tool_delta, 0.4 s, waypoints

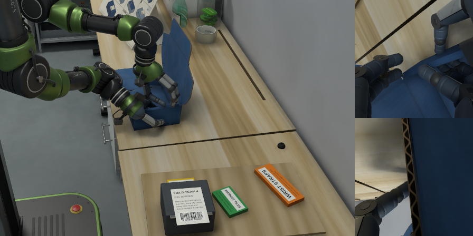R -25 894 1193, 72 64 27, -32 -4 95, 10, tips 0 -8 143, 12 20 146, -12 18 144. L -5 830 1198, 50 84 -21, -77 55 33, 20, tips 0 14 140, 12 -23 146, -12 -23 146. Base. Camera 922, 2 60 80, 100 -3 0

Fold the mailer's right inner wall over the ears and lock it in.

R500503502500500500490t500514493i500499500m500496498 L499512517500501500542t500542506i500500500m500500500 B500500500
